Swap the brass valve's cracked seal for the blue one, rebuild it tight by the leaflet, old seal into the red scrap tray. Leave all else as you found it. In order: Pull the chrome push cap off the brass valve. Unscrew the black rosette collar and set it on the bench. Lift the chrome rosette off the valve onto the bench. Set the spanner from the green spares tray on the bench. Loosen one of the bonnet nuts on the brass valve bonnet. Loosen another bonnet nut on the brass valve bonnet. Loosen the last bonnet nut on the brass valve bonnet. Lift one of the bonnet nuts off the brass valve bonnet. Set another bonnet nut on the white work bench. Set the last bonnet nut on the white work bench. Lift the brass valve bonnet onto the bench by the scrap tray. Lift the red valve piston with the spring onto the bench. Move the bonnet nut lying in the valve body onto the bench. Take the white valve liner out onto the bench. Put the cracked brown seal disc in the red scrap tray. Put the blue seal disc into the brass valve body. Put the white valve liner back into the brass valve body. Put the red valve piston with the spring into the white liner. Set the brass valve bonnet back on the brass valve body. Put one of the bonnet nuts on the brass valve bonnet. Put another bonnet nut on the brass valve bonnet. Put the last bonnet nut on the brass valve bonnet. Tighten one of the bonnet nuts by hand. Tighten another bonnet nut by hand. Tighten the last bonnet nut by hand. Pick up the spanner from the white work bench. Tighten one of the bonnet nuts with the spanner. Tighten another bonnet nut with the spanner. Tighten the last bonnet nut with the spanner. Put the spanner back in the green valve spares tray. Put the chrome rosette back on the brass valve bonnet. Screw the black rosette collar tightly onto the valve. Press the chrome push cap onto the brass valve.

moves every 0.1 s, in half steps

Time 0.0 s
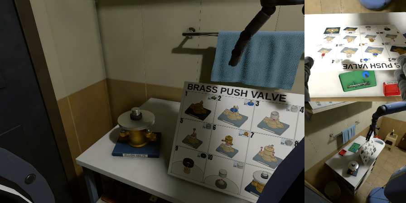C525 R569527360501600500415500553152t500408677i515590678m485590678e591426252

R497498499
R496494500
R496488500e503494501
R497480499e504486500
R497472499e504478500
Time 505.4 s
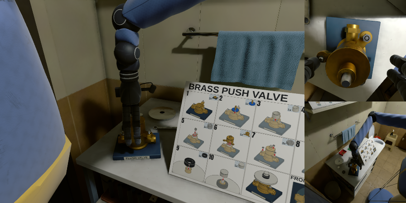C525 R479593401500600500504500400133t500420676i515576678m485575678e571465365

R527500483
R515498468t500504501
R512496474t500507502
R510494491t500511503
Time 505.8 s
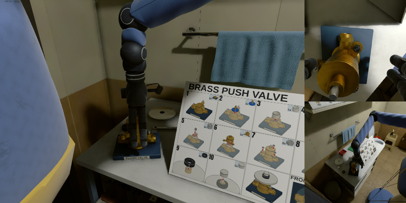C525 R484593397500600501503501400134t500419676i515576678m485575678e576464362

R489490530t500511502
R461488553t500507501
R447498511
R453510458t500499500e479512513
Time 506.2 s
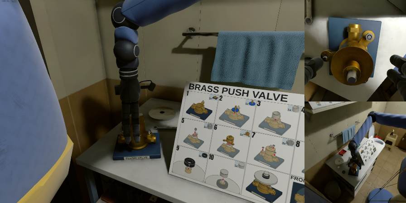C525 R476592400500600499503499400126t500427677i515576678m485575678e570465366

R479508458t500497500
R505504488t500497500
R515500513
R516500523
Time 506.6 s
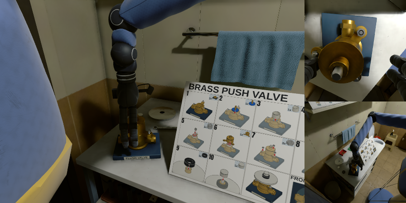C525 R476593398500600500504500400125t500428678i515576678m485575678e570465366

R526500520t500496499
R535502508t500493499
R529502485t500498499
R515498470t500502500
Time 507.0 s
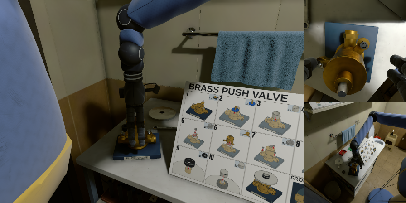C525 R482593399500600500504500400138t500415674i515576678m485575678e573465363

R514496474t500506501
R510492491t500510503
R486490528t500510503
R461488553t500507502
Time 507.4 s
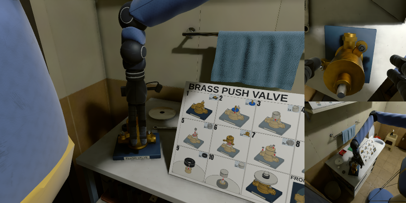C525 R481592401500600500503500400129t500424677i515576678m485575678e574464363

R448498513t500502500
R453508458t500499500
R479508458e496510501
R505502488t500498500
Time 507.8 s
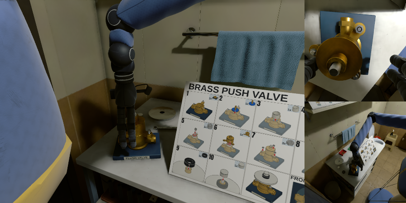C525 R475593397501600500503500400129t500424677i515576678m485575678e569466366

R515500513
R516500523
R525500519t500497499
R537502507t500494498
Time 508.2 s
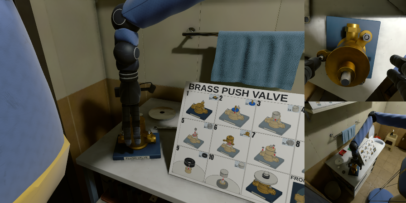C525 R478593401500600500505500400132t500420676i515576678m485575678e571465365

R529502485
R515500468t500503501
R512496474t500506502
R510494491t500510503
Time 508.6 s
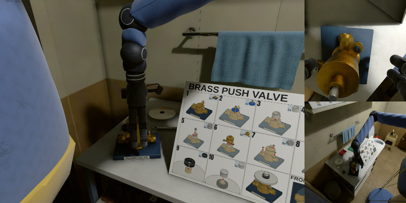C525 R484593397500600501503501400134t500419675i515576678m485575678e576465362

R488490528t500510503
R468488555t500506501
R469492543t500504501
R486496518t500499500
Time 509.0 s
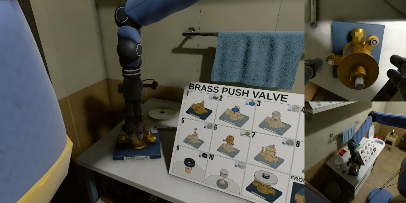C525 R479592405500600499503499400126t500426677i515576678m485575678e570464366

hold
Rt500497499
hold
R496498499
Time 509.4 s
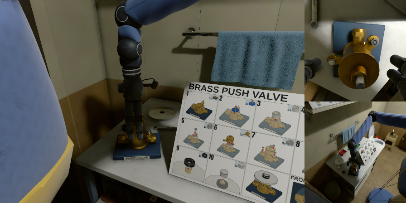C525 R479591405500600500503500400129t500423677i515576678m485575678e570464366

hold
hold
R497486497500522500500e505496497
R499476494500548500500e509498494
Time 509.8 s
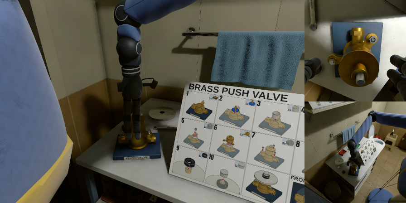C525 R479590405500600500491500400130t500423676i515576678m485575678e570463366

R499478496502568500500e510506491
R499488496500580498500e507508494
R499494496500586498500e499490502
R498496499500586500500e502492500
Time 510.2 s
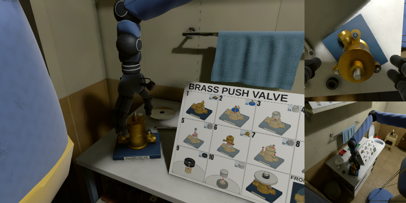C525 R479587404500600500435500424130t500423676i515576678m485575678e571463365

R498496499500586500500
R501498496500586498500e508518492
R501498496500586498500e500486502
R497498497500586500500e499488502
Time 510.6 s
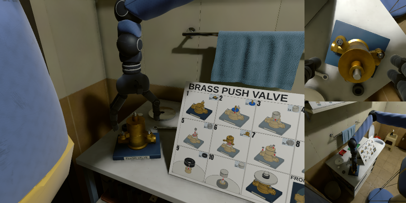C525 R480587404500600500402500480130t500423676i515576678m485575678e572463365

R495498497500586500500
R499502496500584500500e506518492
R501510496500574500500e500496500
R501518496500560500500e497494503
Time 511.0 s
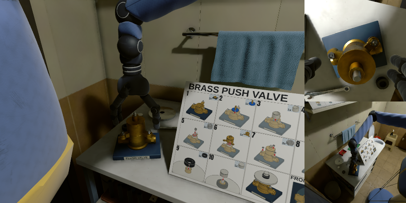C525 R480589403500600500408500538130t500423676i515576678m485575678e572463364

R501514496500536498500e498506500
R500504498500514500500
R498500499
hold
